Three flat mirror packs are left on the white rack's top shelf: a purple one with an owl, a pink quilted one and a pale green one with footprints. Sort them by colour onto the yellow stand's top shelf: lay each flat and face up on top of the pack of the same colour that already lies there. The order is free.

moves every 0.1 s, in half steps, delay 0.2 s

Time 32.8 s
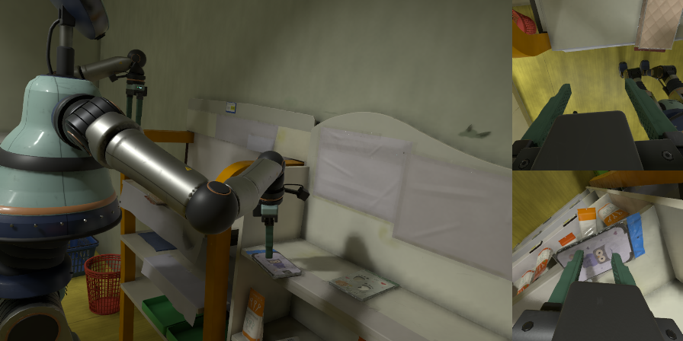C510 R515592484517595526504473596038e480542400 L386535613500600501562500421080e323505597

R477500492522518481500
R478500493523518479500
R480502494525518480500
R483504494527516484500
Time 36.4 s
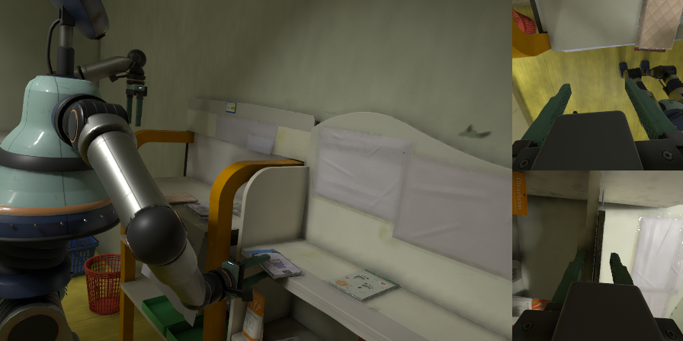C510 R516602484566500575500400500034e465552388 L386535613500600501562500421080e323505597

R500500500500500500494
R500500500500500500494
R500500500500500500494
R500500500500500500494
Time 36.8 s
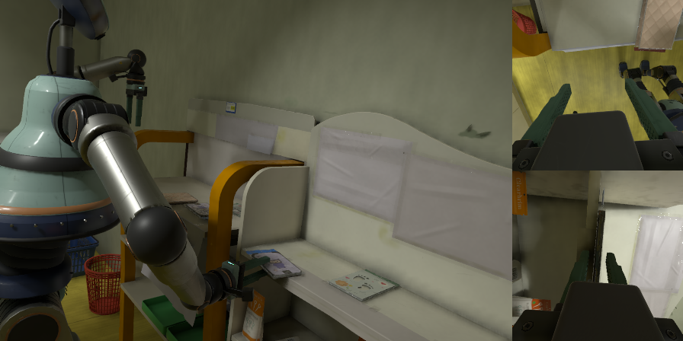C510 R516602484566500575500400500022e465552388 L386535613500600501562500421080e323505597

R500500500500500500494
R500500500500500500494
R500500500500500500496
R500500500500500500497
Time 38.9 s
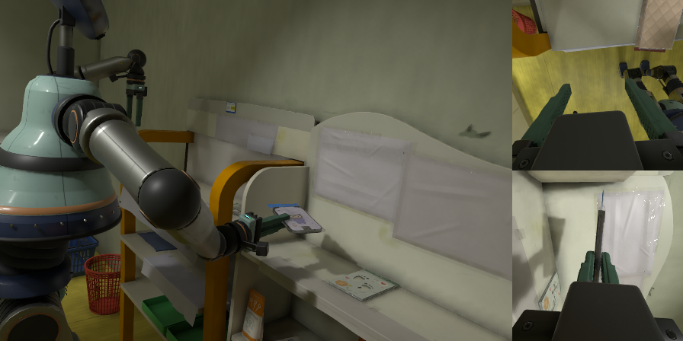C510 R526564485574488566500401483010e470535385 L386535613500600501562501421080e323505597

R494404539513502499500
R478412552511498498500e511524517
R464424562510496499500e516542527
R451436571507492500500
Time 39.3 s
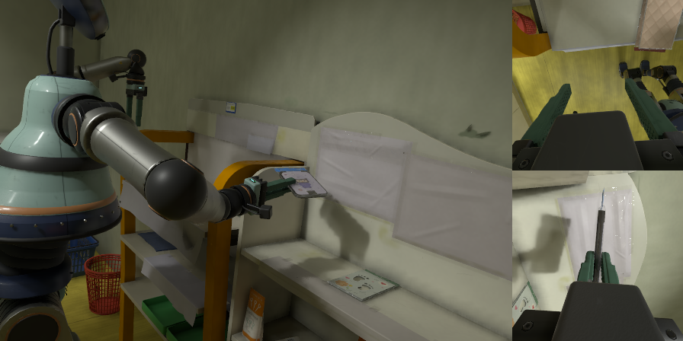C510 R525543493575482564499404474010e472535387 L386535613500600501562501421080e323505597

R444448575504490498500
R437458578501488498500
R433466580500486500500
R430474581498486499500
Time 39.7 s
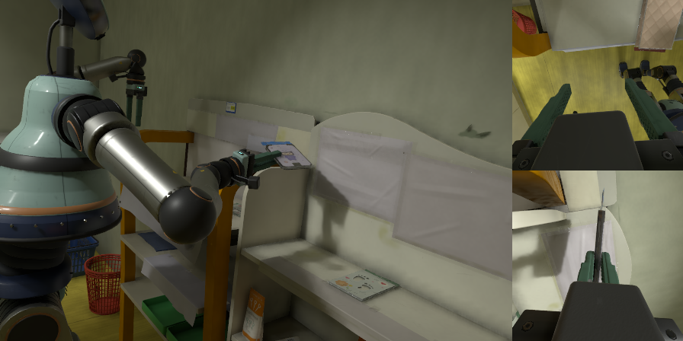C510 R513531510570480568502405470010e476549398 L386535613500600501562501421080e323505597

R428480582496486499500
R427488579493486500500e520534594
R424496579492486502500e518526597
R424506577491486503500
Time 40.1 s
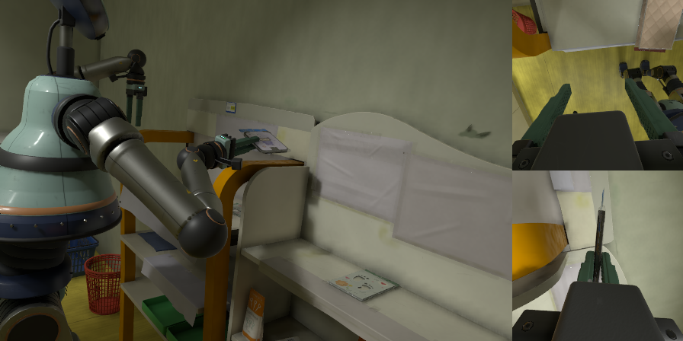C510 R497527528563482575505404473010e480560418 L386535613500600501562501421080e323505597

R425518575487486506500
R427534572484488506500
R432550563482490510500
R439568553481492511500
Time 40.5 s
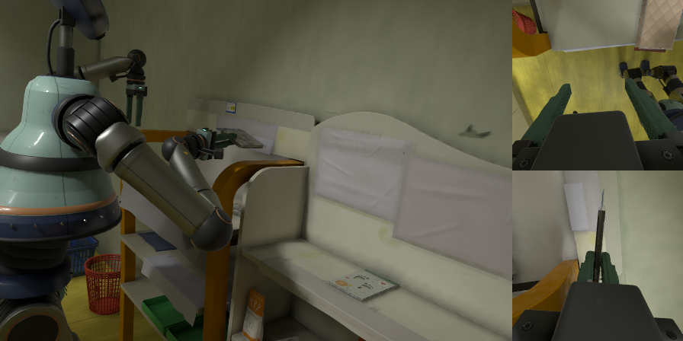C510 R480531544556493582511402484010e480566440 L386535613500600501562501421080e323505597

R447582544480494513500
R455594535477496514500e474520536
R460600529476498515500e475520527
R467606521476500515500e471522519
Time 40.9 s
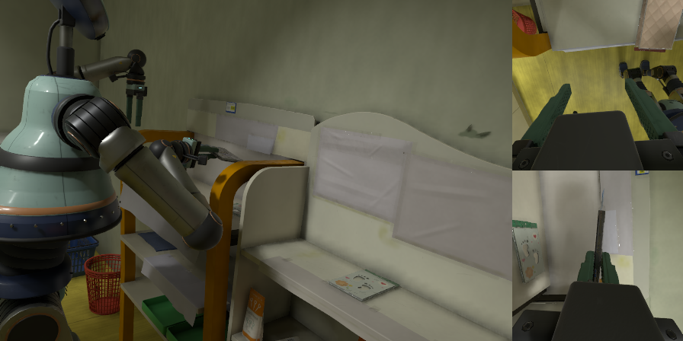C510 R468548555552512585521402500010e474571451 L386535613500600501562501421080e323505597

R471608515476502515500e471524512
R476600511478502515500e474520507
R480588509482502512500
R488562504488500507500
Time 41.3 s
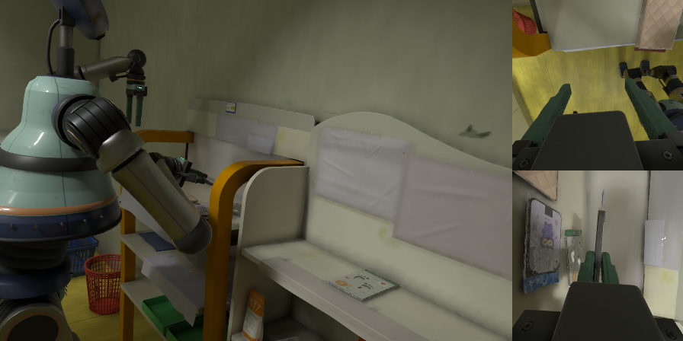C510 R462572559550532580532407517010e468576454 L386535613500600501562501421080e323505597

R493538500495500504500
R498518499
hold
hold
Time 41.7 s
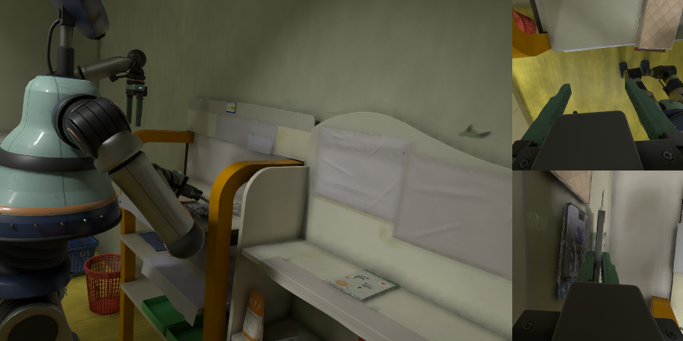C510 R460582559550538578536409522010e465579454 L386535613500600501562501421080e323505597

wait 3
R502496501
hold
R500498500
hold
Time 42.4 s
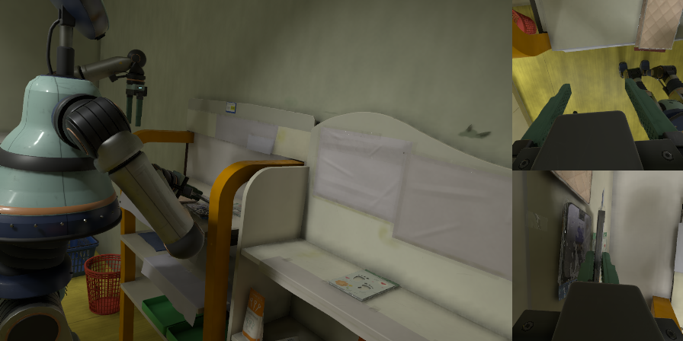C510 R460581559550538578536409522010e465578454 L386535613500600501562500421080e323505597

hold
R500506500
R503510499
R504516501
R504520501
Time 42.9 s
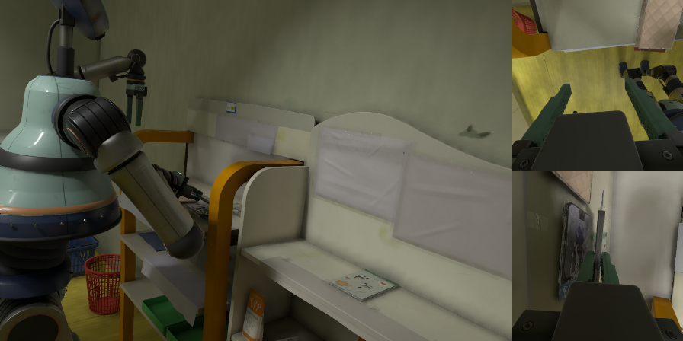C510 R460582559550538578536409522010e465579453 L386535613500600501562500421080e323505597

R504518501
R503512499499498502519
R500506500
hold
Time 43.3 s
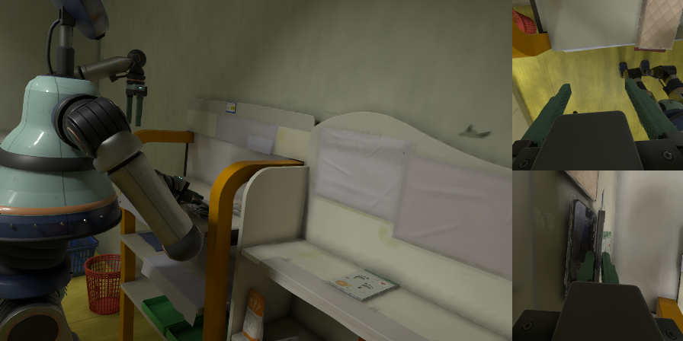C510 R461586559549539578536409522013e465579452 L386535613500600501562500421080e323505597

hold
R500502500
R500502500497500505500
R498504499492500512500
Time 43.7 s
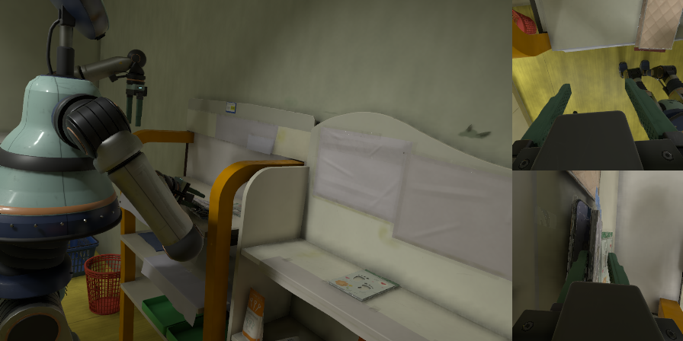C510 R461586560549539578536410522029e465579451 L386535613500600501562500421080e323505597

R497506498487500520500
R495508497484500525500
R490506493487500520500
R482504491491500513500
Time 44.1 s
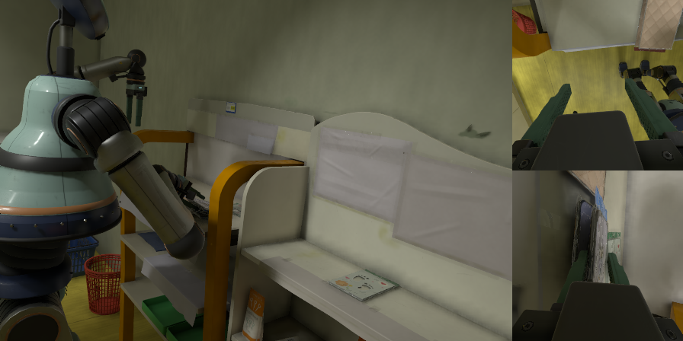C510 R461588559542552574548418530029e466578454 L386535613500600501562500421080e323505597

R477500487495500508500
R475494484
R470482480
R467470478
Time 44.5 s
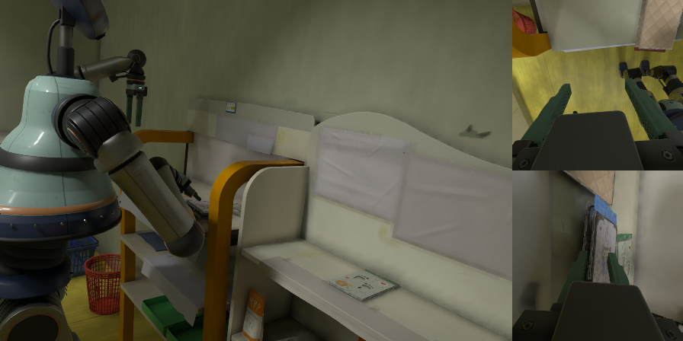C510 R456587556538558572554423534029e465578455 L386535613500600501562500421080e323505597

R470470483
R479476489
R490486493
hold
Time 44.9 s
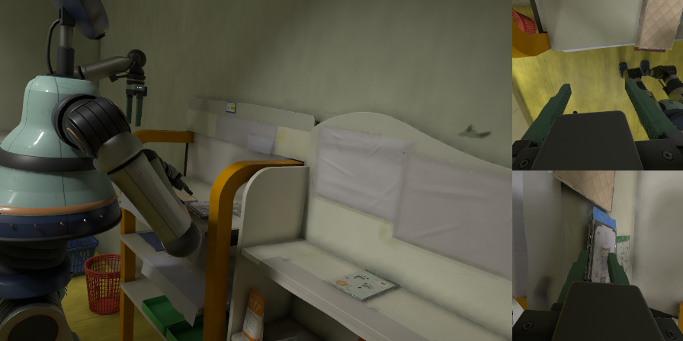C510 R450582552539558572554423534029e463579457 L386535613500600501562500421080e323505597

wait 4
R497502501
hold
hold
hold
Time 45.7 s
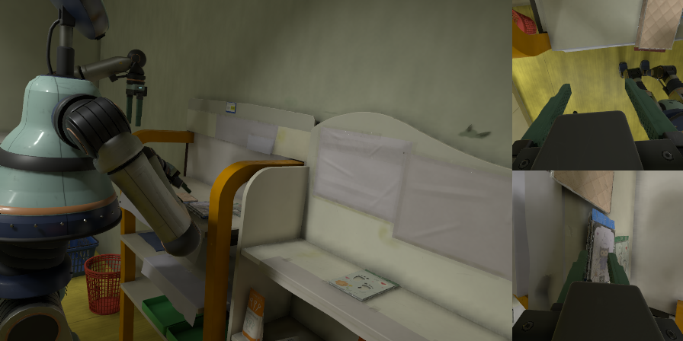C510 R449581552539558572554423534029e463579458 L386535613500600501562500421080e323505597

R512488500504504501540
R524472499508510503540
R543450497513518506540
R555434496518524509540
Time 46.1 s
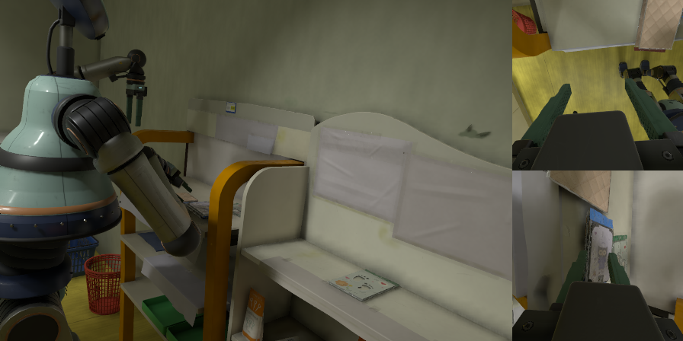C510 R452578552541556572556422529040e463579458 L386535613500600501562500421080e323505597

R563426496520526510500
R565426492520526510500e515482517
R566426491520528510500
R567426489521528511500
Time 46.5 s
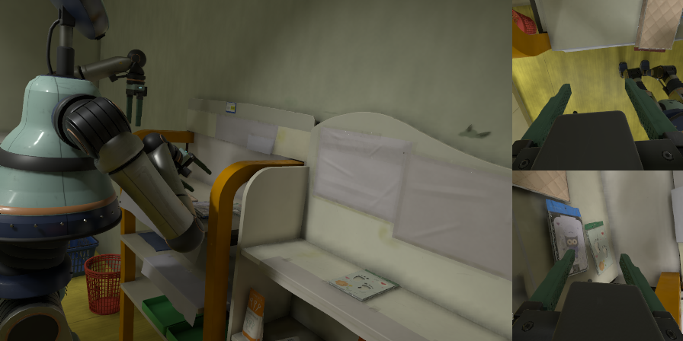C510 R465563551550550571565424507076e466576460 L386535613500600501562500421080e323505597

R567428489522528510500
R568430484521528509500
R567434482520528510500
R568438480520528510500
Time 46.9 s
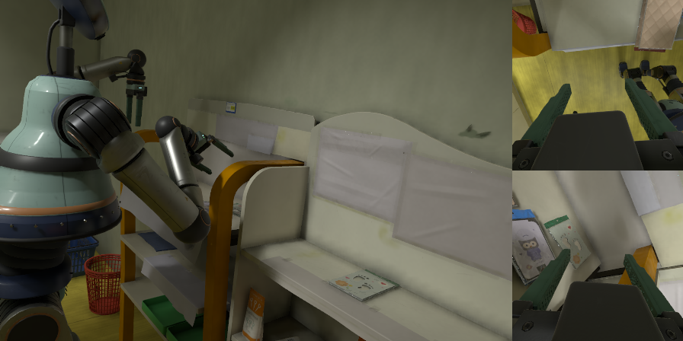C510 R480547548561543567570431481080e468572465 L386535613500600501562500421080e323505597

R567444477520530510500
R566448476520530510500
R568454473520528510500
R569460471518528512500
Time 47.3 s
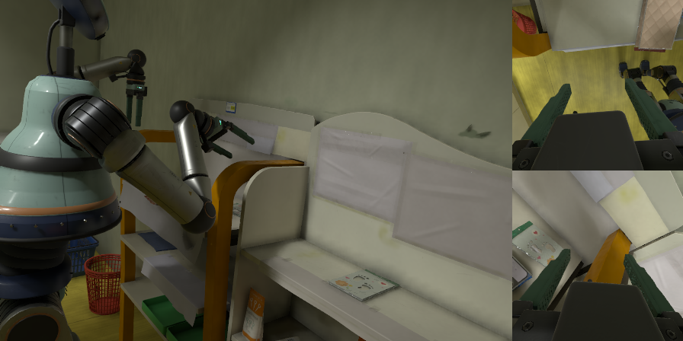C510 R494534543571540558569442456080e470568469 L386535613500600501562500421080e323505597

R570468467517530511500
R569478464517532511500
R568488458516530513500
R570496455515530514500
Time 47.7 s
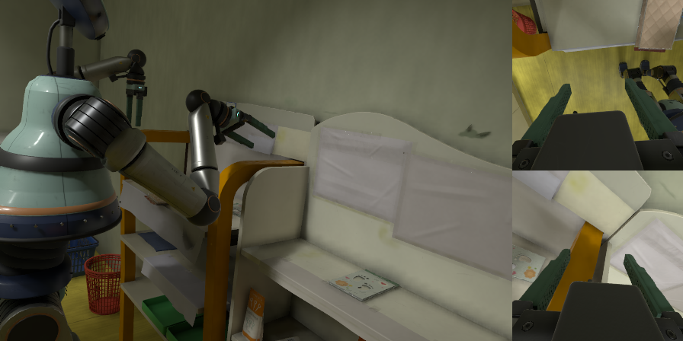C510 R510527536579539547561455435080e472564471 L386535613500600501562500421080e323505597

R567506456513530513500
R567514453511532512500
R563522451510532514500
R563530451510532514500
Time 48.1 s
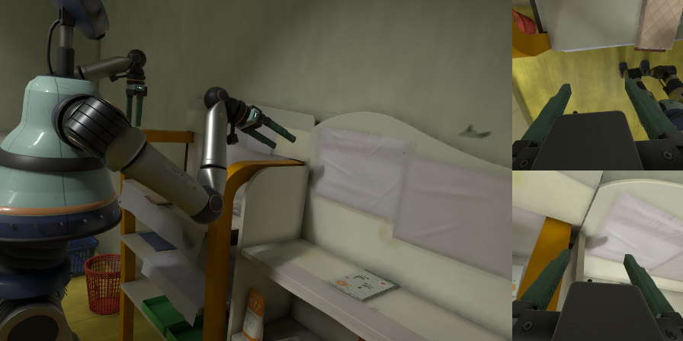C510 R525528526584544532548469418080e474563470 L386535613500600501562500421080e323505597

R562536450510532514500e506502483
R558540447509532515500
R556546448509530515500
R554550450509530515500
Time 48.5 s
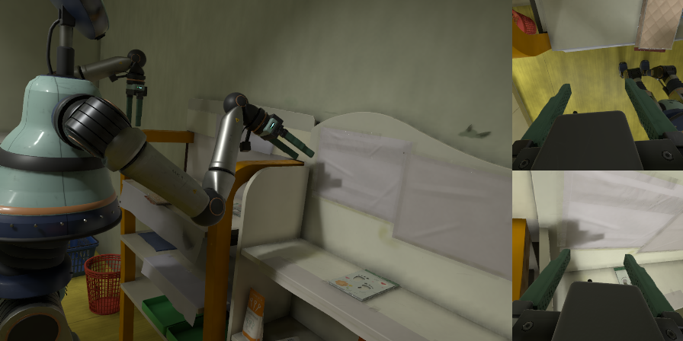C510 R538536514584552515529480406080e475563467 L386535613500600501562500421080e323505597

R554554447509532515500
R551556447509532515500
R548560448509532515500
R547562447509532515500
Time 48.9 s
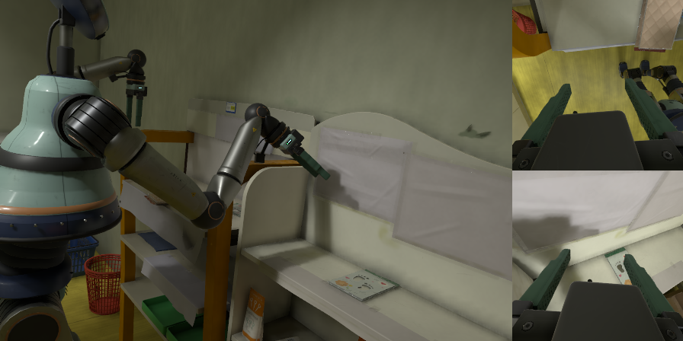C510 R550548503579562499508489401080e475564465 L386535613500600501562500421080e323505597

R545566446509530515500
R542566446509530515500
R541570445507532514500
R538570446507532514500
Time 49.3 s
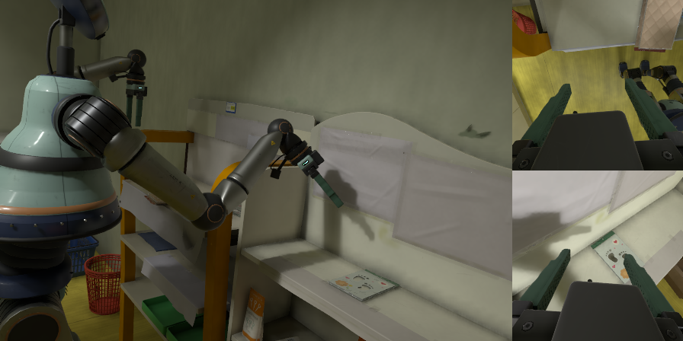C510 R560562491569571486485495401080e476564464 L386535613500600501562500421080e323505597

R536570445509530515500
R534570444510530514500
R530574443510532514500
R527574444509530515500
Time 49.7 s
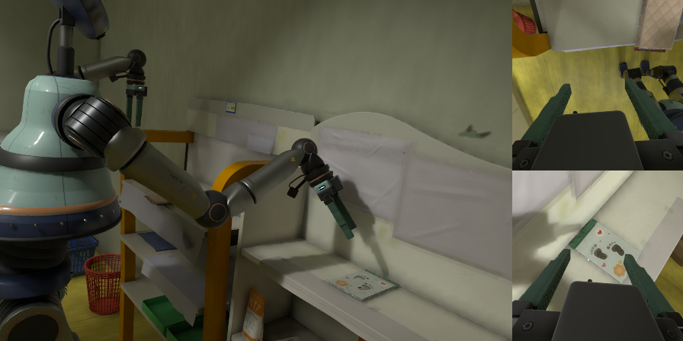C510 R568578479556580476462499407080e479562462 L386535613500600501562500421080e323505597

R523568450508526513500
R514562461506520509500
R507550478504512505500
R503540492
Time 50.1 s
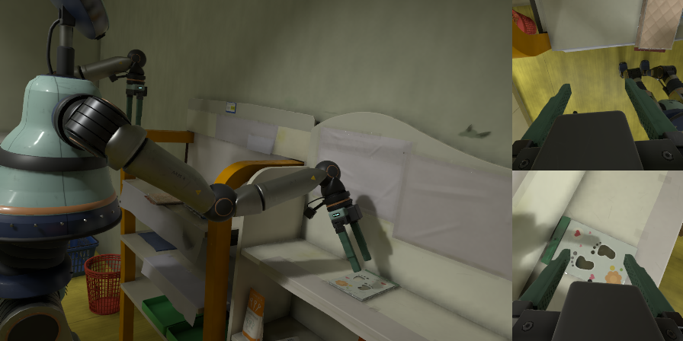C510 R573594468542586471445499417080e482557460 L386535613500600501562500421080e323505597

R501528498500502500500
R500518500
hold
R500502500
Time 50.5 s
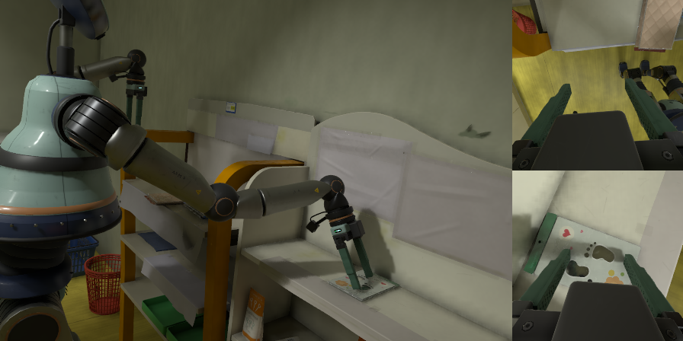C510 R573600467540587471442500418080e483557460 L386535613500600501562500421080e323505597

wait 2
R500504500
R501512498
R502516497
hold
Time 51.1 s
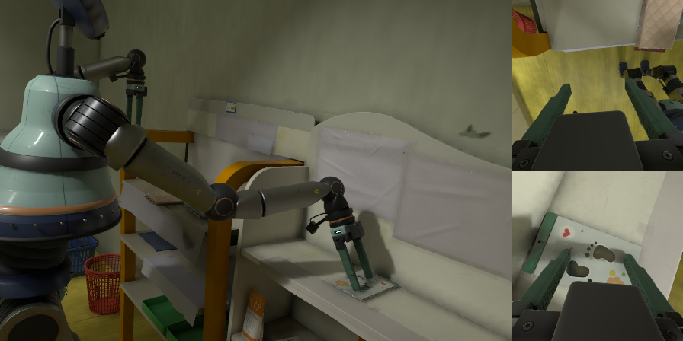C510 R574600467541586471442500418079e482557460 L386535613500600501562500421080e323505597

R499514497
hold
R497514498501496503500
R493514500499492502500
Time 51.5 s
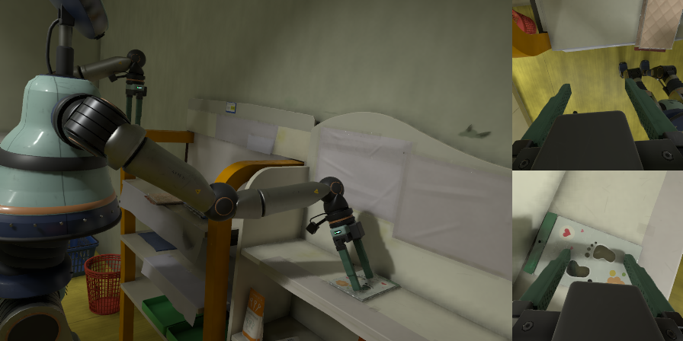C510 R574600467541586471442500418079e482557460 L386535613500600501562500421080e323505597

R486514500499484502500
R477516502501474503500
R473520504501466503500
R471522505499462504500
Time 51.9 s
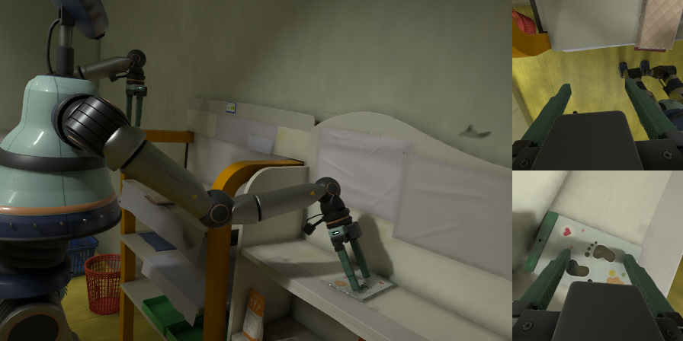C510 R571600467545586476452500412079e479564457 L386535613500600501562500421080e323505597

R471526505499462504500
R468528505501462506500
R467530507500460507500
R467532507500460507500
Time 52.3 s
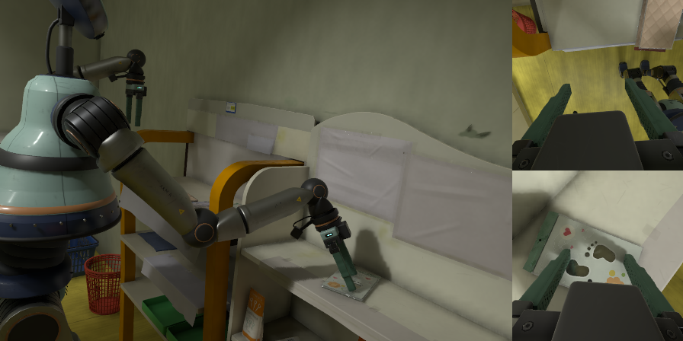C510 R566600468551585489478500402079e473573451 L386535613500600501562500421080e323505597

R467534507498460506500
R463536509498460506500
R463536509499460509500
R461538508498460511500
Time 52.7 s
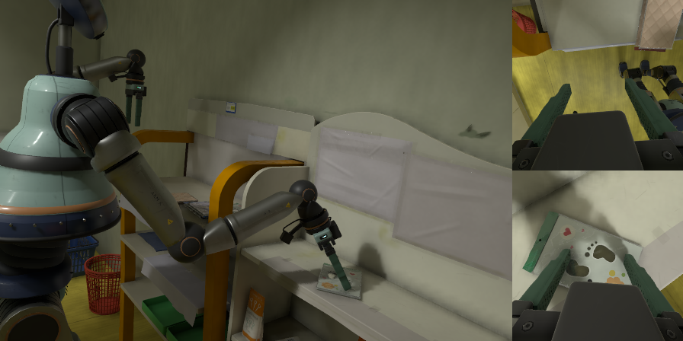C510 R560600470554584504507500400079e467578444 L385535613500600501562500421080e323505597

R460540510496458509500
R459540511496458509500
R458540509496458509500
R458540509493460510500
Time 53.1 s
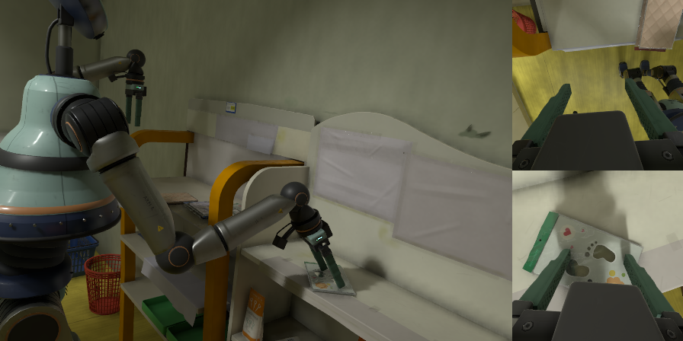C510 R554600472551584519534500406079e464581437 L385535613500600501562500421080e323505597

R456540509493460510500
R456540509493458510500
R456540509493458507500
R454540508493458507500
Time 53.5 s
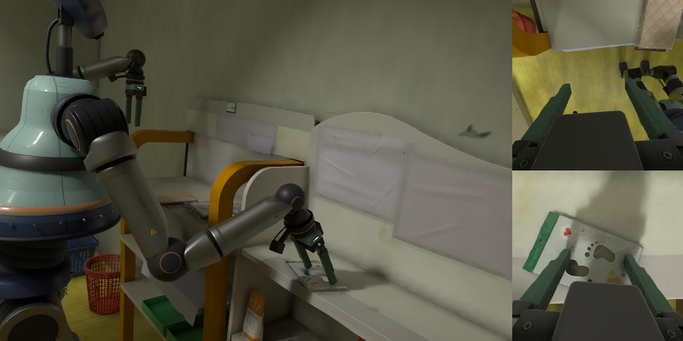C510 R547600474543584532559500420079e462582431 L385535613500600501562500421080e323505597

R455538507492460509500
R458536506490462508500
R462536506491468506500
R469534504492476505500
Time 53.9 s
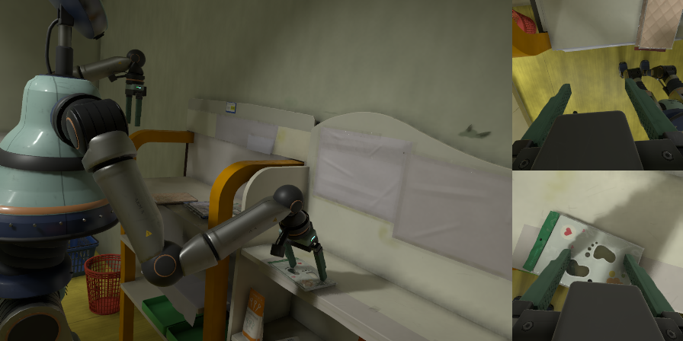C510 R540600476533585542579500439079e461581426 L386535613500600501562500421080e323505597

R478532500492484505500
R487532498
hold
hold
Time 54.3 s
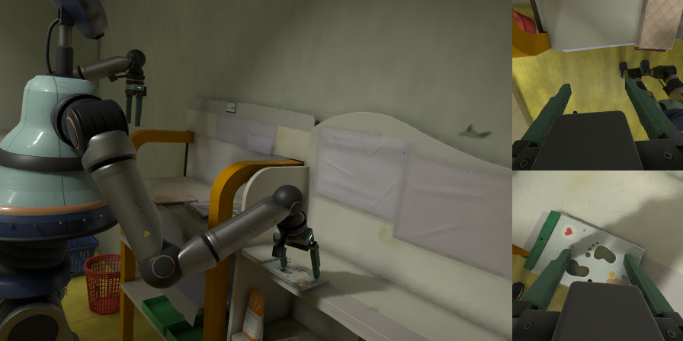C510 R536600476528585545585500447079e461581424 L386535613500600501562500421080e323505597

R491526499
R491518499492496505494
R491504499492496502500
R492486497491498499494
R492470502489500491494
R487460506484500485494
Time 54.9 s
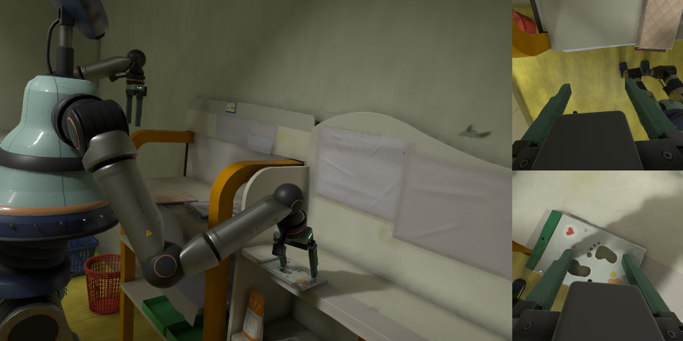C510 R535600476526587542586499449069e462581424 L386535613500600501562500421080e323505597

R480466509478502479494
R478472507476502475494
R476478508476502475494
R475478505477502473494
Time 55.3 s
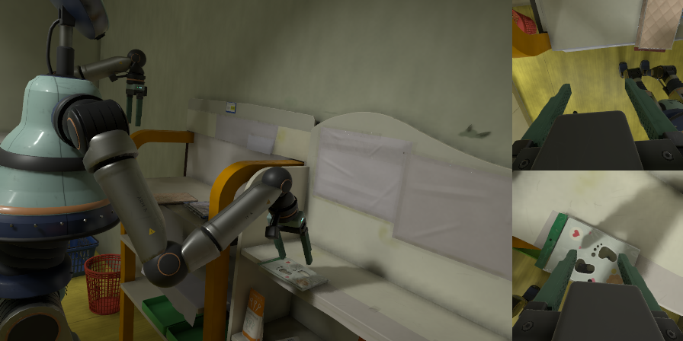C510 R532592477538587530584481449057e462580423 L386535613500600501562501421080e323505597

R473482504479500474494
R475486502480500472494
R476490501481500471494
R475492498481498471494
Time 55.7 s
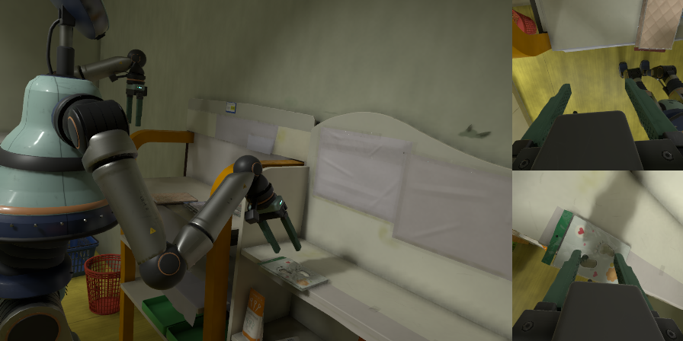C510 R526588479556582515577456454045e460581421 L386535613500600501562500421080e323505597

R476494496481496471494
R477498495484496470500
R478502490486494470500
R479504489486492470500
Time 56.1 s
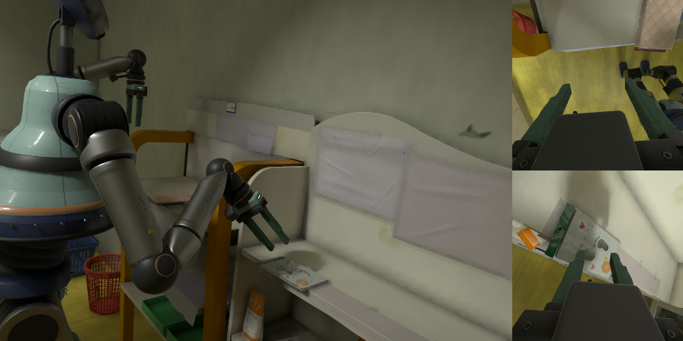C510 R521586478573568505565433463037e457581415 L386535613500600501562500421080e323505597

R481506485486490470500
R484510485488490468500
R487514484489488469500
R488516482490484472500
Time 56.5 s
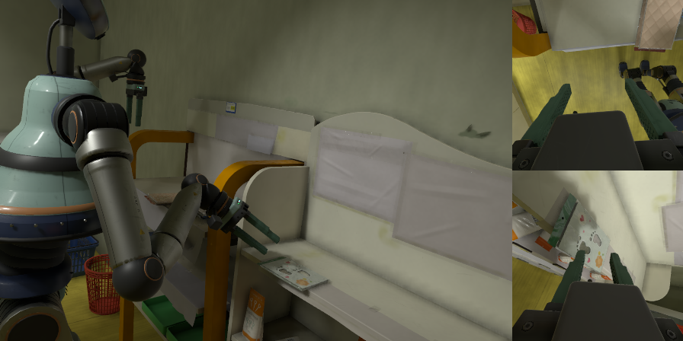C510 R516587475587550504549417474037e451579405 L386535613500600501562500421080e323505597

R491518480490482472500
R496522481491482470500
R499526483493480471500
R501528484493478474500
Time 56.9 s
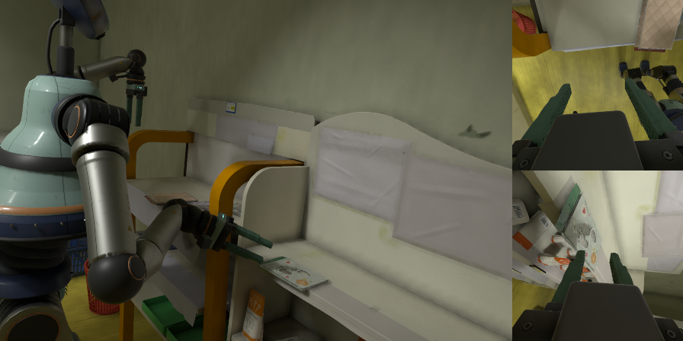C510 R514590471595530512531406486037e446572392 L386535613500600501562500421080e323505597

R504528483492476476500
R505528484494474477500
R510528485494474480500
R510526488493476481500
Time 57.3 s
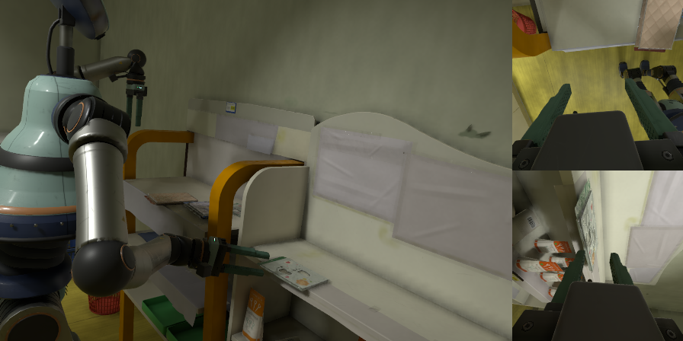C510 R514597468595512528513401496037e447563384 L386535613500600501562500421080e323505597

R508520491494482487500
R504514493497488491500
hold
hold
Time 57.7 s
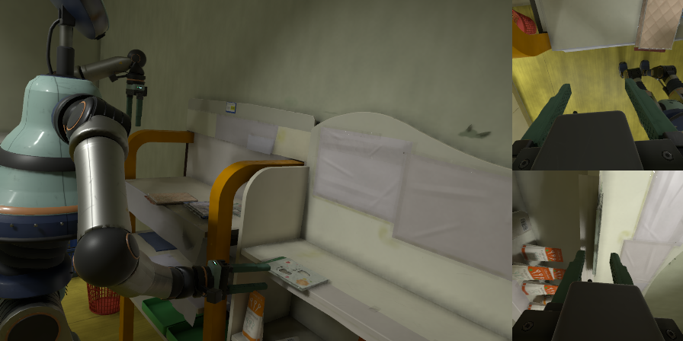C510 R516602465590502543501400502037e449560383 L386535613500600501562500421080e323505597

hold
hold
R511500505500498500500
R522500510502498501500
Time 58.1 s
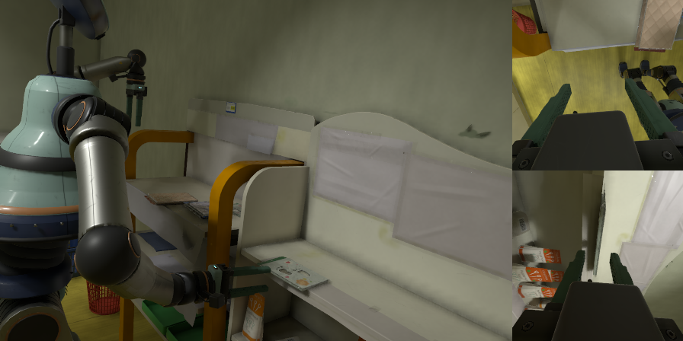C510 R516602465590501544500400502037e449560383 L386535613500600501562500421080e323505597

R535498516503498499500
R543498521503496499500
R538500518502496501500
R526500512
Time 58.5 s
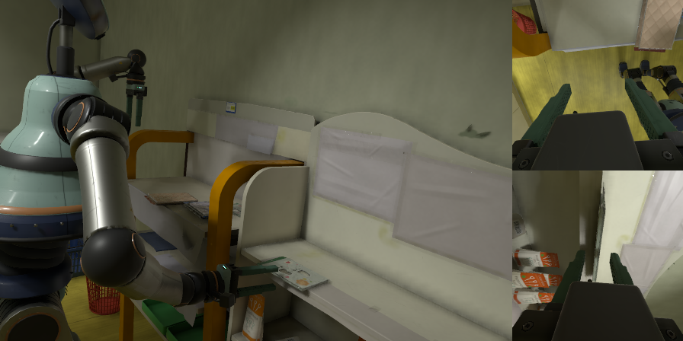C510 R523602469589500546500400500037e451561385 L386535613500600501562500421080e323505597

R513500506500498500500
hold
hold
R500500500500500500494
